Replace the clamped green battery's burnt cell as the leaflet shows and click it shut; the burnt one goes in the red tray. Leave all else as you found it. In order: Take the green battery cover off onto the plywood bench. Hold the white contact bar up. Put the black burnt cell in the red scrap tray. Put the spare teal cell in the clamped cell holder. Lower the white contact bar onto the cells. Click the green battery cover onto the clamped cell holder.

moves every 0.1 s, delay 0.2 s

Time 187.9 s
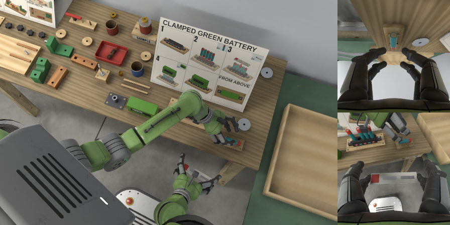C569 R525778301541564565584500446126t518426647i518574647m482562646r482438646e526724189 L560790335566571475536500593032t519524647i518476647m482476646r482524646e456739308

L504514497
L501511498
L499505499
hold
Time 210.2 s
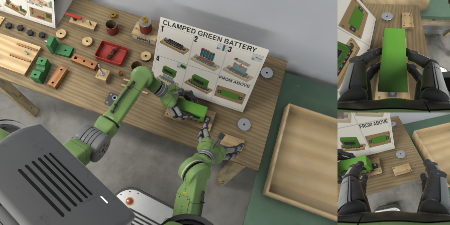C569 R547768328545565561580500441126t518426647i518574647m482574647r482426647e502735214 L521792365572564474466500406038t518527646i518473646m482473646r482527646e437739315

Lt500501500i500499500m500499500r500501500
Lt500502500i500499500m500499500r500501500
L500501499t500502500i500499500m500499500r500501500
L500499499t500502500i500498500m500498500r500502500
L498491499t500509500i500491500m500491500r500509500
L496481500t500514500i500486500m500486500r500515500
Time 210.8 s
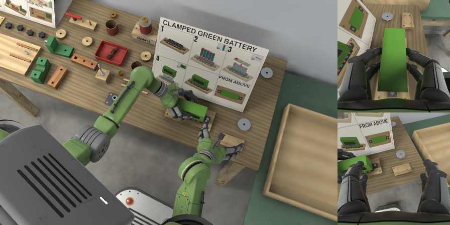C569 R547768328545565561580500441126t518426647i518574647m482574647r482426647e502735214 L521792365572564474466500406044t518530646i518470646m482470646r482530646e437739315

L492470501t500515500i500484500m500484500r500516500
L488462501
L479462500i500494500m500494500r500506500
L469466498
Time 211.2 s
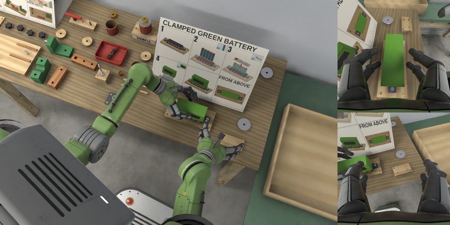C569 R547768328545565561580500441126t518426647i518574647m482574647r482426647e502735214 L519783365572564475467501406073t519545646i518456646m482456646r482544646e435738313

L461473496
L457477495
L458480495
Re500499500 L461483496e489499494
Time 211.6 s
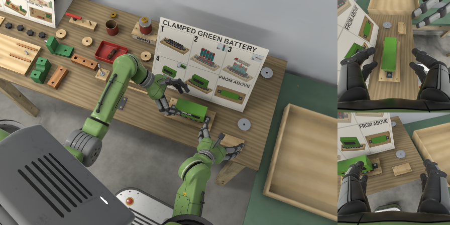C569 R547768328545565561580500441126t518426647i518574647m482574647r482426647e502735214 L505769364572564475467501406079t519547646i518452646m482452646r482548646e429736308

L470487497
L480491498
L490495498
hold
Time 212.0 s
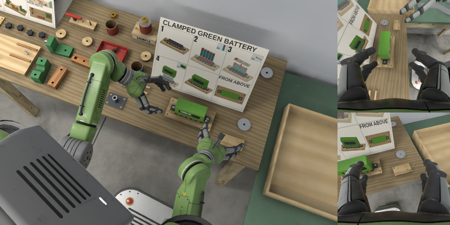C569 R547768328545565561580500441126t518426647i518574647m482574647r482426647e502735214 L490762363573564475467501406079t519547646i518452646m482452646r482548646e425736306

hold
hold
hold
hold
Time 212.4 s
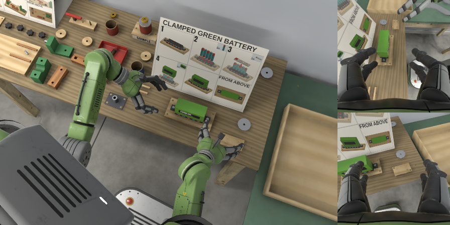C569 R547768328545565561580500441126t518426647i518574647m482574647r482426647e502735214 L489762363572564475466500406079t519547646i518452646m482452646r482548646e425735306

hold
hold
hold
hold
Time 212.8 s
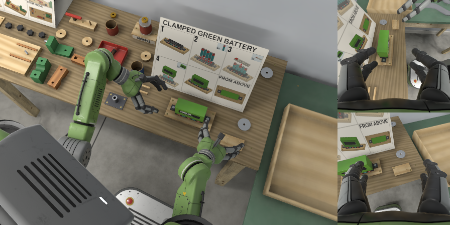C569 R547768328545565561580500441126t518426647i518574647m482574647r482426647e502735214 L489762363572564474466500406079t519547646i518452646m482452646r482548646e425735306

hold
hold
hold
hold
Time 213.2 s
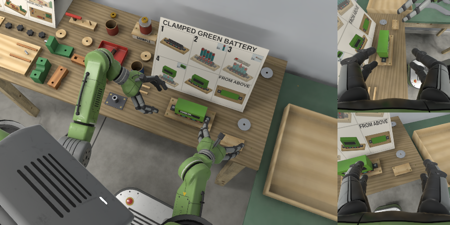C569 R547768328545565561580500441126t518426647i518574647m482574647r482426647e502735214 L489762363572564474466500406079t519547646i518452646m482452646r482548646e425735306

done
